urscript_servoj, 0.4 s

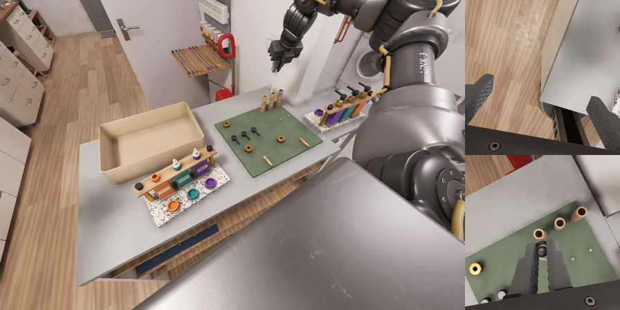R joints 120 60 -116 75 -73 0 -57, 604 -600 258, 39 -15 -91, -34 -94 1, 11. L joints 132 39 -131 100 -72 29 144, 522 356 269, 0 0 -100, 0 -100 0, 110. Torso joints 797. Base. Head -34 53. Camera 111 -42 604, 50 -34 -80, -56 -83 0
servoj([2.0898, 1.0503, -2.0295, 1.3092, -1.2756, 0.0019, -0.9896]) # right
rq_move(228) # right
servoj([2.2996, 0.6777, -2.2927, 1.7534, -1.2583, 0.4985, 2.5213]) # left
rq_move(0) # left
set_torso([0.797])
set_base([0.000, 0.000, 0.0000])
set_head([-0.5956, 0.9224])

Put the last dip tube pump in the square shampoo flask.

servoj([2.1614, 1.0078, -2.0486, 1.6865, -1.3250, -0.0400, -0.6136]) # right
rq_move(254) # right
servoj([2.2991, 0.6787, -2.2927, 1.7544, -1.2575, 0.4970, 2.5217]) # left
set_base([0.000, 0.000, 0.0001])
